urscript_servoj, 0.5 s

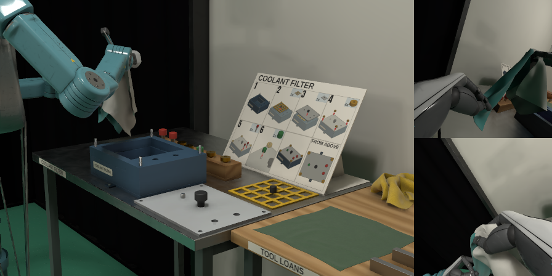R joints 29 38 -40 114 56 -28 72, 472 -32 298, 0 96 -26, 100 0 -2, 0, tips 26 48 122, 20 55 125, 5 41 119. L joints 13 15 -6 82 91 -55 -16, 477 107 142, -8 -91 -41, -97 17 -20, 0, tips 11 -51 121, 20 -37 119, 5 -61 130. Torso joints 418. Base. Camera -447 -1663 511, 60 76 -24, 79 -62 0
servoj([0.5040, 0.6645, -0.7031, 1.9820, 0.9842, -0.4885, 1.2548]) # right
rq_move(255) # right
set_thumb([0.026, 0.048, 0.122]) # right
set_index([0.020, 0.055, 0.125]) # right
set_middle([0.005, 0.041, 0.119]) # right
servoj([0.2205, 0.2658, -0.1038, 1.4314, 1.5860, -0.9642, -0.2710]) # left
rq_move(255) # left
set_thumb([0.011, -0.051, 0.121]) # left
set_index([0.020, -0.037, 0.119]) # left
set_middle([0.005, -0.061, 0.130]) # left
set_torso([0.418])
set_base([0.000, 0.000, 0.0000])

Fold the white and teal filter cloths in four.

servoj([0.5222, 0.6433, -0.6480, 2.0538, 0.9306, -0.5723, 1.3435]) # right
set_thumb([0.020, 0.071, 0.108]) # right
set_index([0.020, 0.033, 0.114]) # right
set_middle([0.005, 0.043, 0.120]) # right
servoj([0.1973, 0.2223, -0.1661, 1.4898, 1.4942, -0.9037, -0.1985]) # left
set_thumb([0.018, -0.070, 0.110]) # left
set_index([0.020, -0.034, 0.116]) # left
set_middle([0.005, -0.041, 0.120]) # left
set_base([0.000, 0.000, 0.0001])
